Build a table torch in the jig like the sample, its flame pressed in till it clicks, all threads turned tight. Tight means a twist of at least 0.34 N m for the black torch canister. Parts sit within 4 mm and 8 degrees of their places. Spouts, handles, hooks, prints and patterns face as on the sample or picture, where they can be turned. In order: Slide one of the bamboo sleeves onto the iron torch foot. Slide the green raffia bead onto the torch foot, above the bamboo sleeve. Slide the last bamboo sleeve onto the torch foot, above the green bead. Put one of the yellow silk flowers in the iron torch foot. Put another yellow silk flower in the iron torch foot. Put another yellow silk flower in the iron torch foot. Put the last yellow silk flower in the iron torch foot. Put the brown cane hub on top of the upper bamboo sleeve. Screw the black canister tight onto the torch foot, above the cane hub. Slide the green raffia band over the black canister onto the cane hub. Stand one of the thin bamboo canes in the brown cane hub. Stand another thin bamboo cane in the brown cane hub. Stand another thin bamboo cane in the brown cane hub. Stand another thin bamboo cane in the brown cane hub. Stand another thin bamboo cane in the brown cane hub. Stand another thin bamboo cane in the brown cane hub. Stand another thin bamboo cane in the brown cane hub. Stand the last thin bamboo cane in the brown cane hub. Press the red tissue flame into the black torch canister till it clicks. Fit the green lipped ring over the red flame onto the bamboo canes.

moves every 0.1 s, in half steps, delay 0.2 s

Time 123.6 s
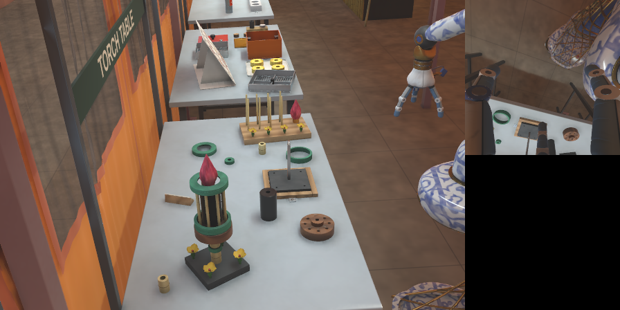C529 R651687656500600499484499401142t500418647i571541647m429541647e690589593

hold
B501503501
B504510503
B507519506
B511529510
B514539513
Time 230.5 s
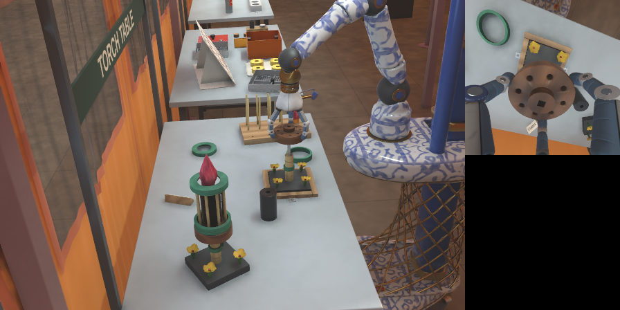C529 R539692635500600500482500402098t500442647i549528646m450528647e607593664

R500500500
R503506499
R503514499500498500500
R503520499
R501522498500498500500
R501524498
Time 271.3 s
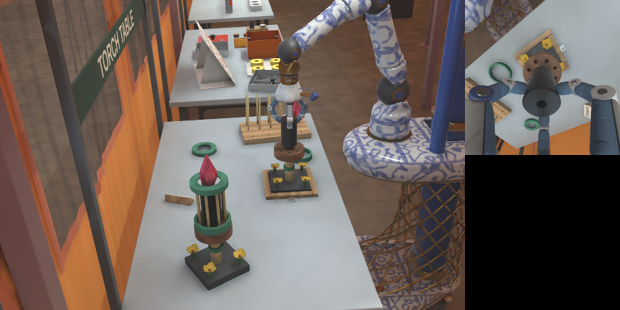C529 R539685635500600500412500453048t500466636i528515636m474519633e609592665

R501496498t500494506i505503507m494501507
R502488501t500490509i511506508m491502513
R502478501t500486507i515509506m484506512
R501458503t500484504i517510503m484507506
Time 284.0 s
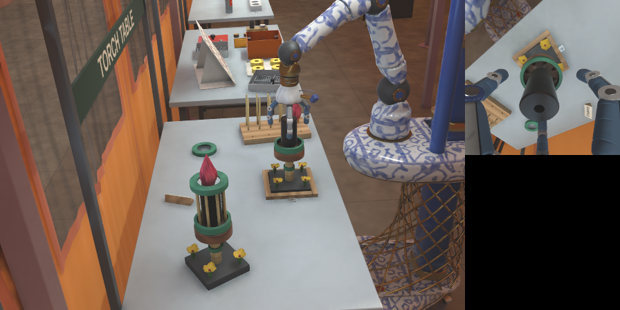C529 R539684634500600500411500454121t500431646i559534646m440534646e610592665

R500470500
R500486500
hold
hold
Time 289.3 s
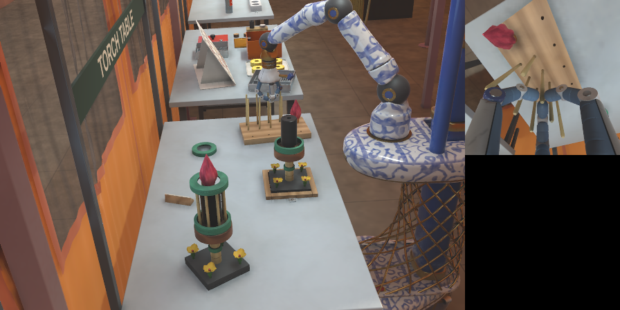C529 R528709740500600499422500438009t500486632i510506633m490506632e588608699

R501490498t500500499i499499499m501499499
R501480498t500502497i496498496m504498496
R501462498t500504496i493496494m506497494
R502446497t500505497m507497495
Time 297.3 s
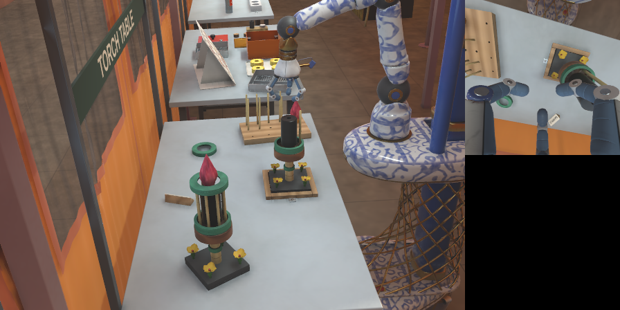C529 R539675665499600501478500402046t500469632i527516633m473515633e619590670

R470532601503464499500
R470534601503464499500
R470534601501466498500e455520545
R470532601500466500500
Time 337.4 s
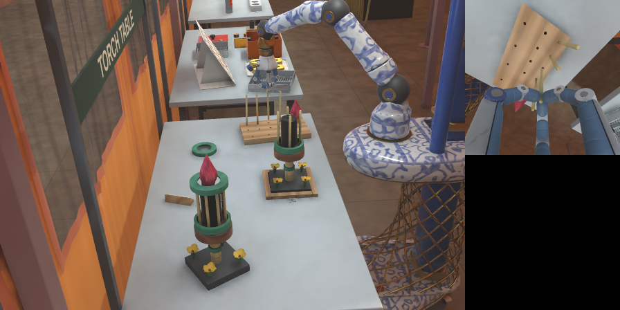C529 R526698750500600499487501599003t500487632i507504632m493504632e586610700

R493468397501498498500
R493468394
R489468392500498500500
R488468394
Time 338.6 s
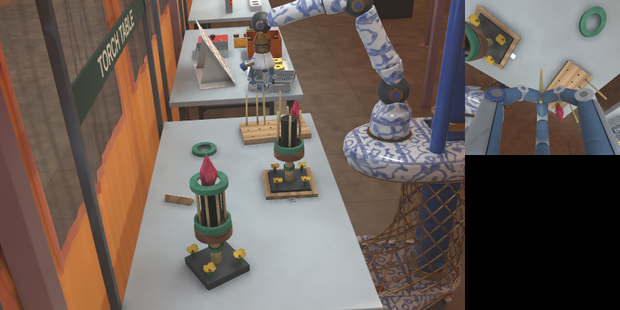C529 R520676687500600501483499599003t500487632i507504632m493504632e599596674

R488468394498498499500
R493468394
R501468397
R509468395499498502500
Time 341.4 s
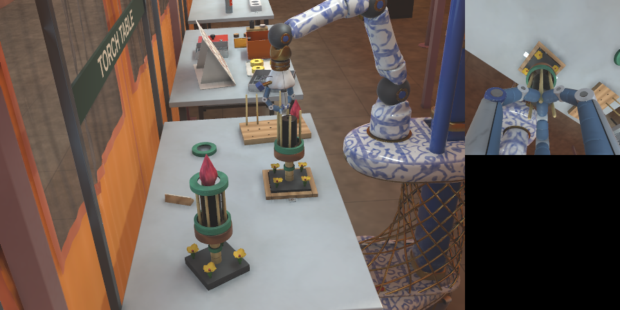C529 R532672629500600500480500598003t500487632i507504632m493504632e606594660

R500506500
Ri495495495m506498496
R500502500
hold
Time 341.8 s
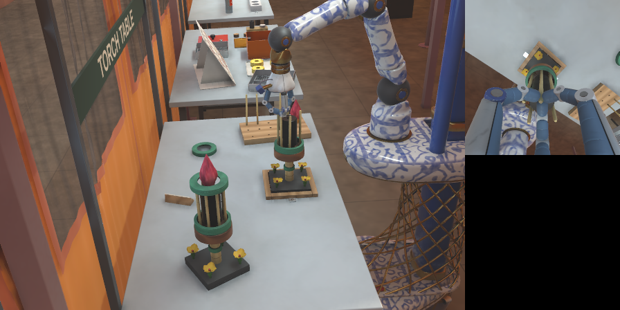C529 R532674629500600500480500598003t500487632i507504632m493503632e606594660

Rt500505497i493495495m507497496
R504506498t500508495i490493492m510495493
R508512498i490493491m511495492
R508518498
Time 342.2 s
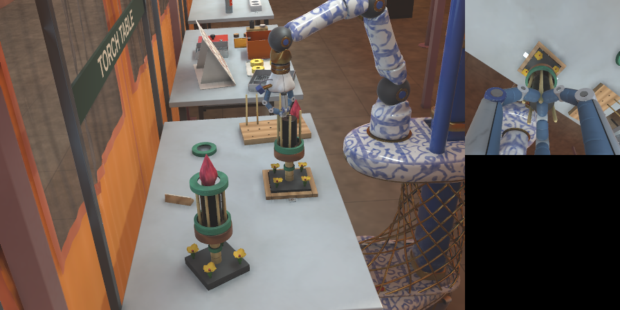C529 R532674629500600500480500598003t500488632i507504631m493503631e606594660

R503522499
R500522500
R500520500
hold
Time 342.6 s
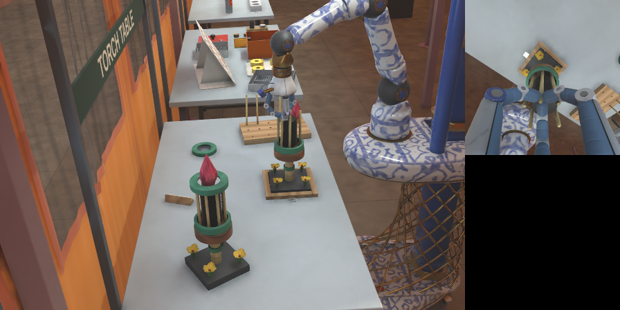C529 R533677629500600500480500598002t500488632i508504631m494503631e606594660

R500504500
R498500499
R500498500
hold
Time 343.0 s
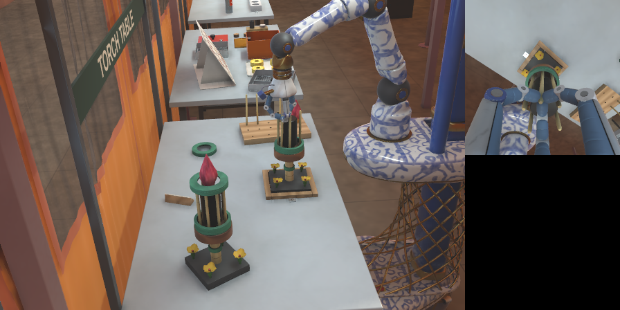C529 R533678629500600500480500598003t500488631i508504631m494503631e606594660

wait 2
Rt500504498i494496496m506497496
R500498500t500500499i499500500m501500500
R500496500t500499500i501500500m499500500
Rt500498500i502501500m498501500
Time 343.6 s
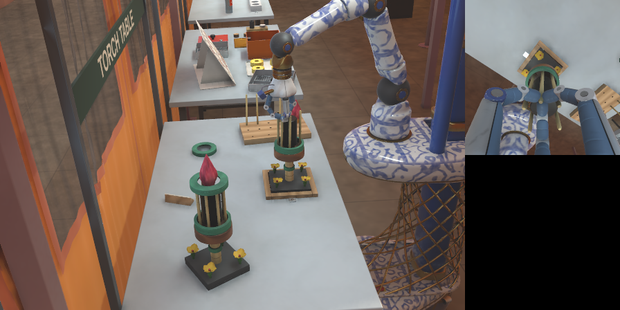C529 R533678629500600500480500598003t500488631i508504632m494504632e606594660

R500496500t500498500i502501500
R500494500t500497499i503501499m498501499
R500488500t500492500i508505500m490506500
R500480500t500486503i513508501m485508501
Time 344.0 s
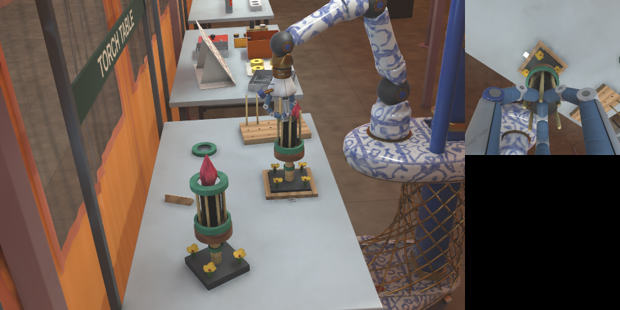C529 R533677629500600500480500598007t500485632i510505632m492505632e606594660

R501466503500498500500t500485503i515509501m483510501
R499458509500496500500t500491500
R499466525500492500500
R495482542501486498500
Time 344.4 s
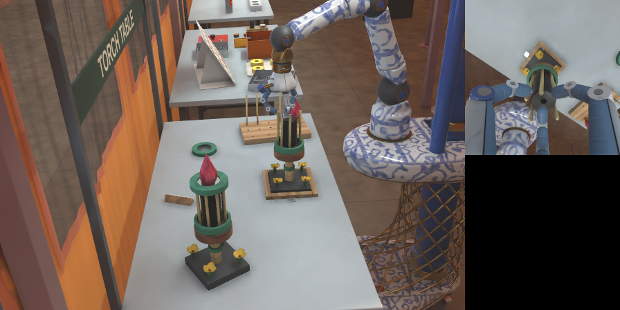C529 R533672629500600500479500598039t500470634i523513632m477513632e607593660

R490494565501476498500
R487502581501470498500
R486508598500464500500
R487514605500462500500
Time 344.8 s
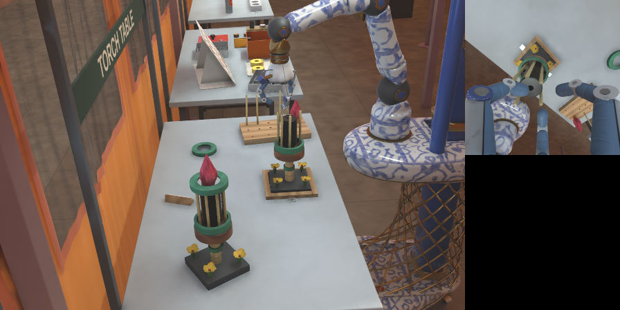C529 R531669639500600500467500594046t500468632i527515632m473516632e608593662

R486520606503462499500
R485526604503462499500
R485530604501462498500
R486530602501462498500
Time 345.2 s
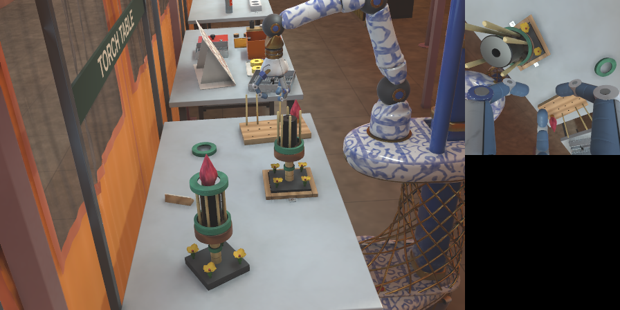C529 R528672661500600500443500582046t500468632i527515632m473516632e608592667

R486530602500462500500
R486530602502462501500
R486530602502462501500e474514538
R486530602500462500500
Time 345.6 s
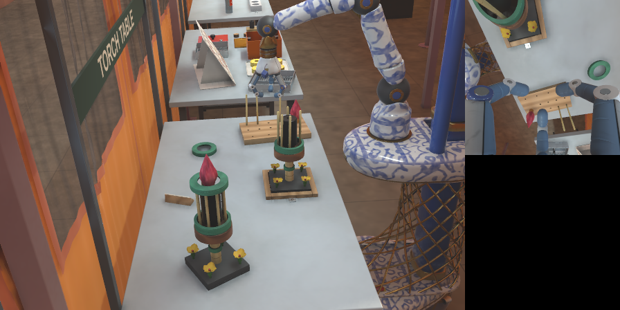C529 R525679683501600499423501563046t500468632i527515632m473516632e604594672

R485530604500462500500
R486530602503462499500
R486530602503462499500
R485532604502462501500
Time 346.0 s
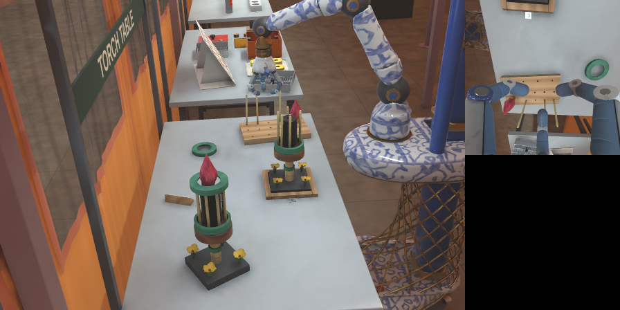C529 R521685704500600499408501540046t500468632i527515632m473516632e597598680

R485532604500462500500
R486530602500462500500
R487530600502462501500
R487528596502464501500
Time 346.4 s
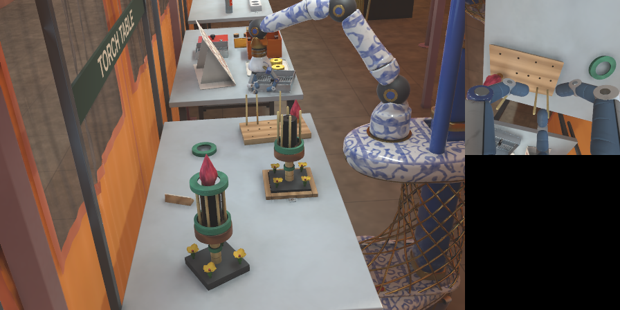C529 R518692726501600499401501513046t500468632i527515632m473516632e589604691

R488524584502470501500
R490520569502476501500
R495514546502482501500
R498508527502490501500
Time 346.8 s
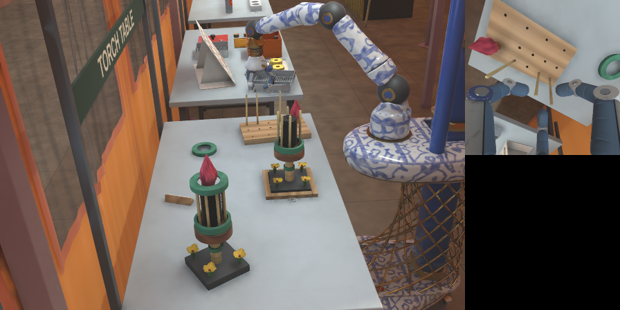C529 R515697745500600499401500489046t500468632i527515632m473516632e583613703

R497502512
R498502503500498500500
R500500500
hold
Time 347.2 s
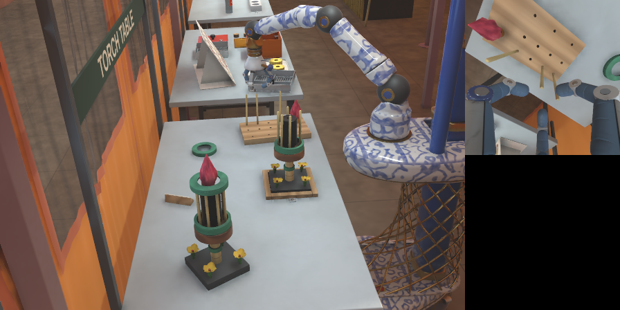C529 R514699750500600500402500482046t500468632i527515632m473516632e582618707

hold
hold
R500508500t500504500i496498500m504498500
R502520501
R502532501i496498500m504498500
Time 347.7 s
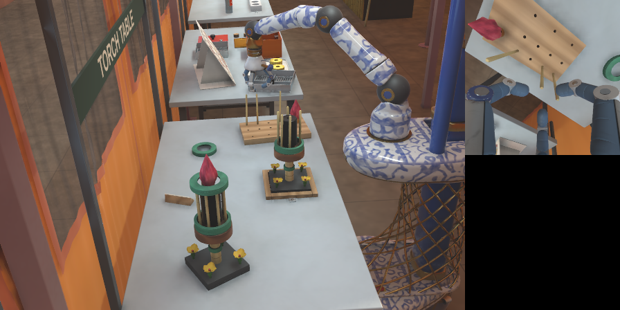C529 R515699750500600500402500481046t500468632i527515632m473516632e582618707

R502540501t500506500i496498500m504497500
R502536501i496498500m504497500
R500526500i496498500m504497500
R501512498t500503500i496498500m504498500
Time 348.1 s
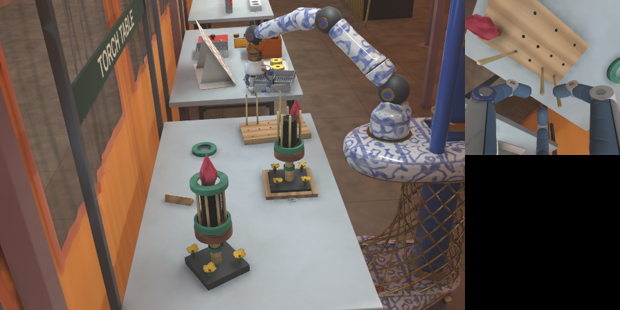C529 R515705750500600500402500481037t500473632i522513632m477513632e581619708

R501504498t500503500i496498500m504498500
Rt500503500i496497500m504498500
Rt500503500i496497500m504498500
Rt500504500i496497500m504498500
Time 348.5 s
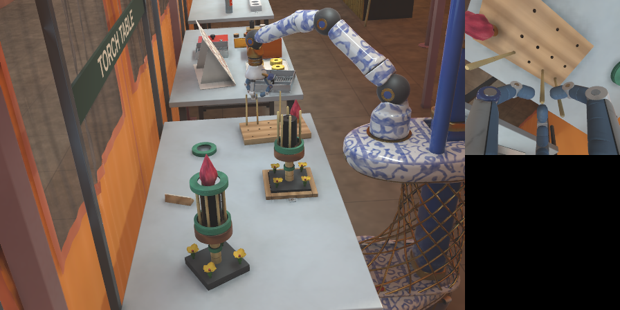C529 R515709750500600500402500482026t500479632i518511632m482510632e580620708

Rt500504500i496498500m504498500
Rt500504500i496498500m504498500
Rt500504500i496498500m504497500
Rt500504500i496498500m504497500
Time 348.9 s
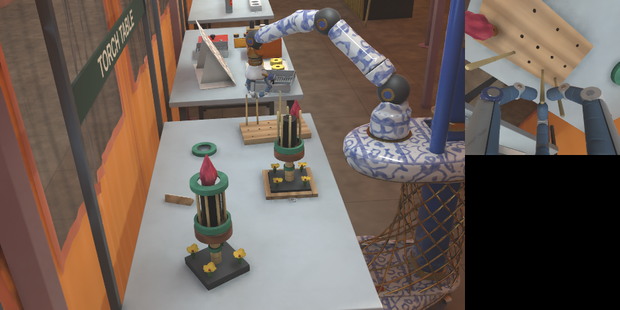C529 R515709750500600500402500482016t500483633i513507632m486508633e580620708

Rt500505500i496498500m504497500
Rt500505500i496498500m505498500
R500498500t500500499i499500500m501500500
R498490499t500501498i497498497m503498497
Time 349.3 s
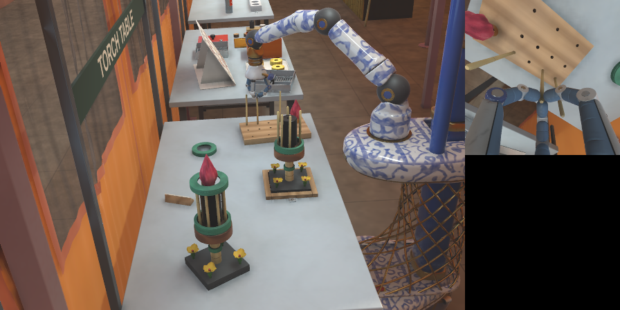C529 R515709750500600500402500482006t500488633i509505633m491505633e580620708

R498480499t500503497i494496495m506496495
R499460497t500505497i493496494m507496494
R503446495501498498500
R514438478501490498500
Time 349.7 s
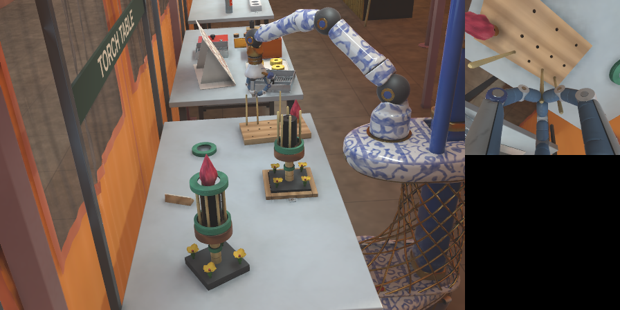C529 R515707750500600500402500482004t500488632i508504632m492504632e581619708

R526436458500480500500i494497496m506497496
R541446434500470500500
R549458417500462500500
R553464408498458499500
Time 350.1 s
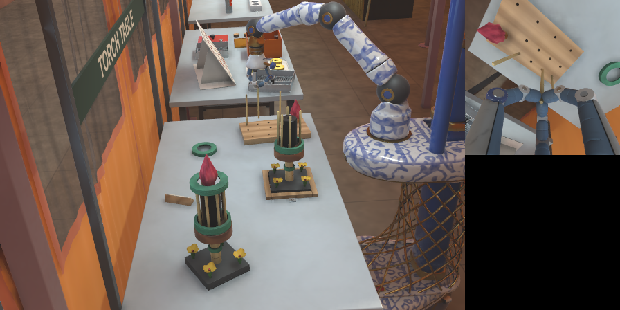C529 R517695746500600500403500474003t500489632i508504632m492504632e585612704

R555464407499458497500
R552464405499458497500
R549464403499456497500
R544464403499456497500
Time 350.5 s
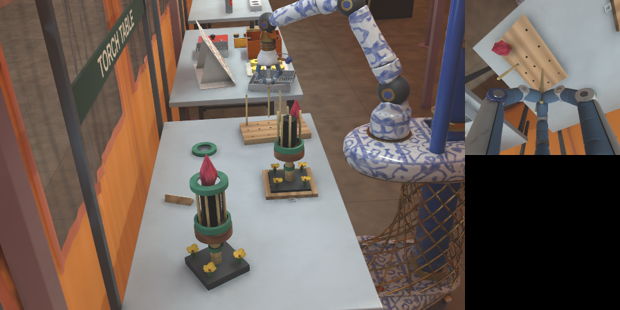C529 R528686728499600501414500448003t500489632i508504632m492504632e599599693

R542464402499456497500
R537464398497456498500
R533462398497456498500
R528462398499456497500
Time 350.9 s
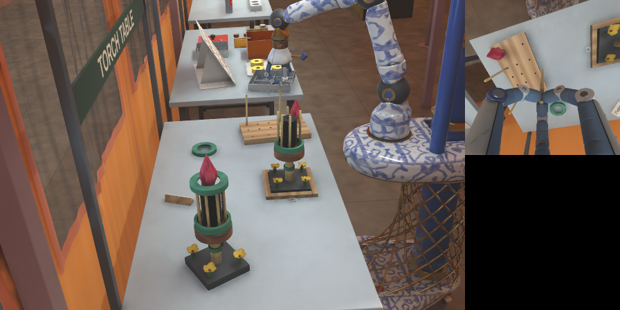C529 R538679708499600501435501424003t500489632i508504632m492504632e613592681

R525464395499456497500
R519464394498456499500
R516464395498456499500
R512464394498456499500
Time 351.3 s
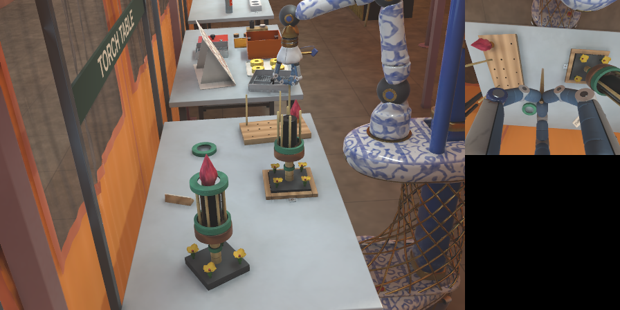C529 R545671686500600501462501408003t500489632i508504632m492504632e624589672

R508464392498458499500
R506464395499460497500
R504466399498460499500
R499476410498466499500
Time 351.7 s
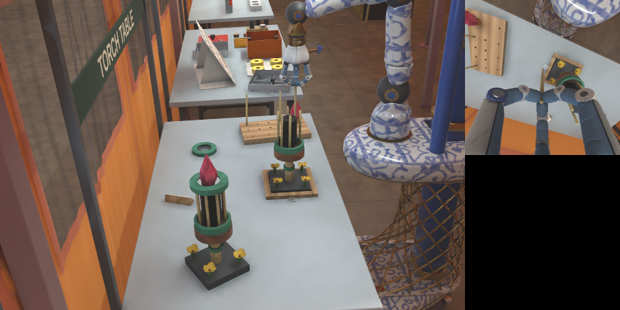C529 R548663664499600501492501400003t500489632i508504632m492504632e629589668

R496488427498474499500
R491502454498484499500
R489510476
R492508490
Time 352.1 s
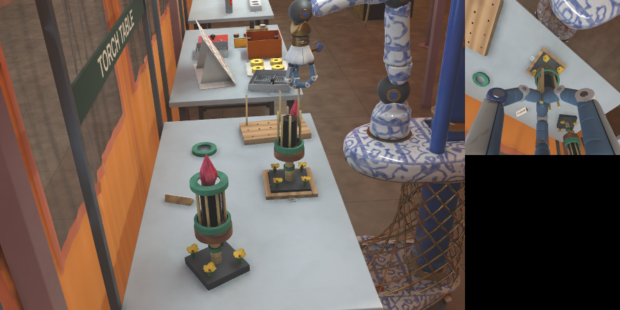C529 R548658645500600501517501401003t500489632i508504632m492504632e627589667

hold
hold
R500500500
hold
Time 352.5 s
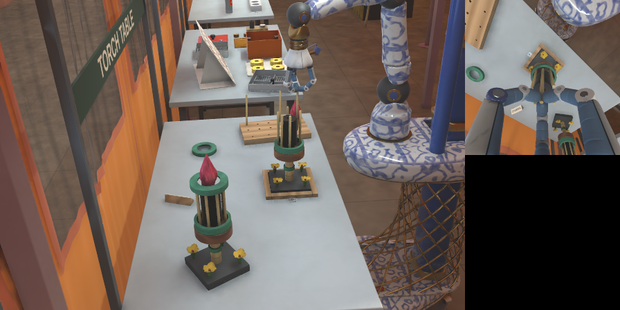C529 R547659642500600500520500402003t500489632i508504632m492504632e624589667

R499508497
R498516496
R495526492501500503500
R495534492
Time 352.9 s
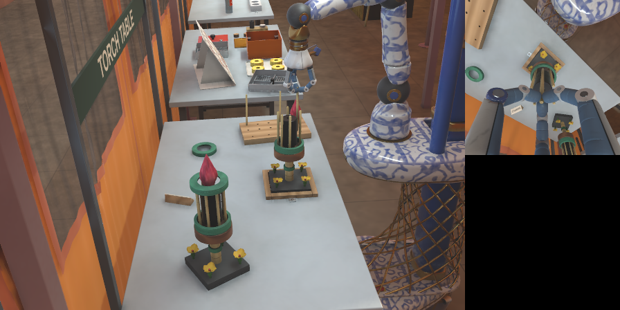C529 R547660641500600500520500402003t500489632i508504632m492504632e624589667

R499534494
R502530501
R503524502
R503520502
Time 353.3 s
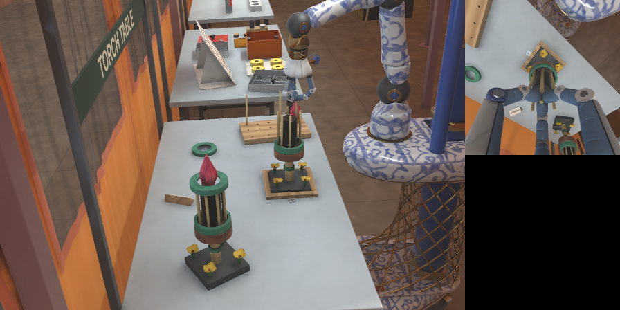C529 R546667640499600501520501402003t500489632i508504632m492504632e622589667

R502518501
R499518502
R499516502
R500514500
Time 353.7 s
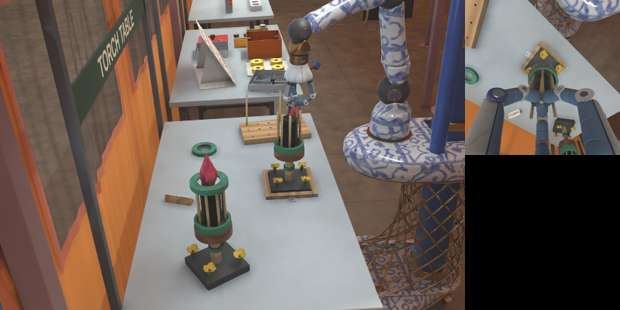C529 R547672641499600501520501402003t500489632i508504632m492504632e622589667

R500508500
hold
hold
R496508502t500507495i491494493m509495493
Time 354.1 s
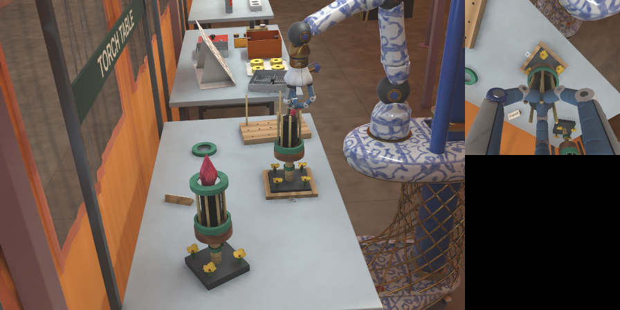C529 R546674641499600501520501402003t500489632i508504632m492504632e621590668

R492512502t500508494i490493492m510494492
R492520502
R497522501
R500522500
R500520500
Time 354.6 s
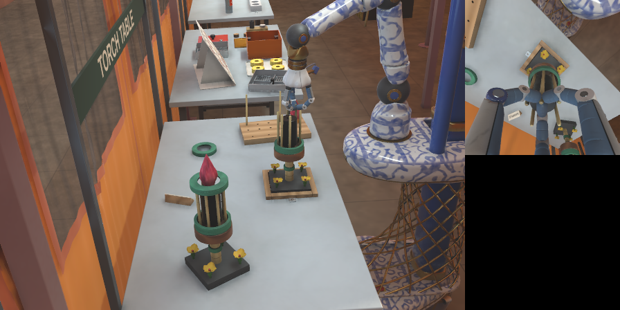C529 R545676641499600501520501402002t500489631i508504631m492504632e620590668

R499510502
R499506502
R500502500
R500500500
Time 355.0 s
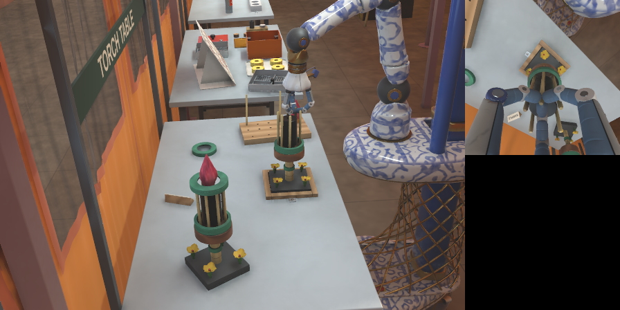C529 R545678641499600501520501402002t500489631i508504631m492504631e619590668

R500500500
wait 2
R500500500t500504498i494497496m505497497
R500498500t500500499i499500500m501500500
Rt500499500i501500500m499500500
R500498500t500498500i502501500m499501500
